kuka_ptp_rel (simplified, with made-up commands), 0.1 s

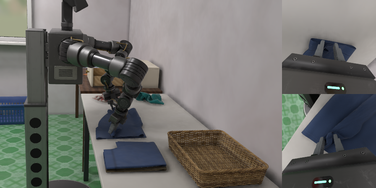R joints 84 49 -125 128 -45 -6 -164, 295 -234 36, -24 34 -91, 63 77 12, 30. L joints 86 17 -129 134 -73 -46 122, 373 199 34, 31 3 -95, 95 7 31, 30. Torso joints 732. Base. Camera 51 -1882 666, 22 94 -24, 97 -22 6

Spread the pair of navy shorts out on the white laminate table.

R: PTP_REL {A1 -0.02, A2 0.30, A3 -0.04, A4 0.10, A5 0.05, A6 -0.01, A7 -0.28}
R: GRIP(40.4)
L: PTP_REL {A1 0.09, A2 -0.29, A3 -0.08, A4 0.25, A5 -0.26, A6 0.01, A7 0.68}
L: GRIP(40.3)
